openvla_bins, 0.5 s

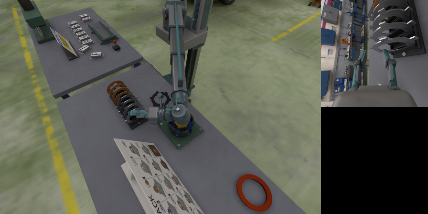R -119 35 731, -90 2 43, 42 27 87, 43. Base. Camera 735, -2 -59 -81

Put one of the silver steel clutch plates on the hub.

115 128 134 128 128 128 113 128 128 128
